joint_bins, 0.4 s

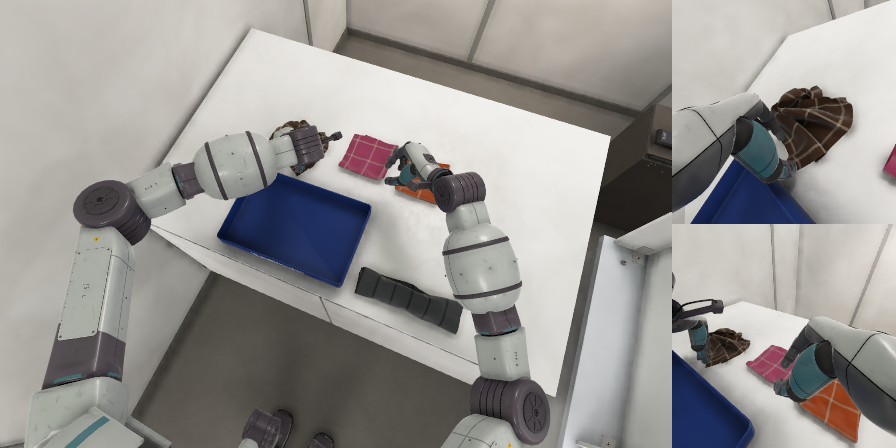R joints 91 25 -54 78 73 -54 25, 900 42 934, -13 53 -84, 92 37 10, 11, tips 22 36 153, 23 81 155, 9 54 93. L joints 107 41 -87 83 47 -97 103, 856 337 849, -8 3 -100, -45 -89 1, 25, tips 21 -26 153, 22 -91 155, 8 -54 93. Torso joints 406. Base. Camera 404 -83 1847, 30 20 -93, 45 -89 -4

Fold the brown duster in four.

128 128 128 128 128 128 128 24 128 128 128 128 128 128 128 128 128 125 127 128 127 126 130 129 55 128 128 128 128 128 128 128 128 128 128 128 128 128
